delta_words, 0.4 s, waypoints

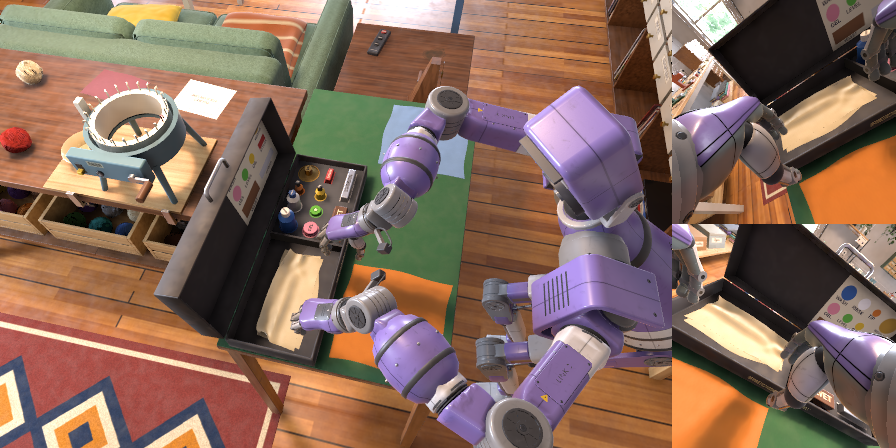R -26 981 553, -2 100 -4, -97 -1 25, 58, tips 15 10 125, 21 84 126, 4 83 126, -12 84 122. L -70 981 378, 0 100 5, 97 1 -24, 58, tips 15 -11 124, 21 -83 125, 4 -83 125, -13 -84 121. Base. Camera 1096, -4 84 54, 100 4 0

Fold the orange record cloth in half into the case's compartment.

R right 115 down 20 near 30 tipaway 0 open 4t500498500i500502500m500502500r500503500 L right 114 down 20 near 30 cw 1 open 4t500502500i500498500m500498500r500498500
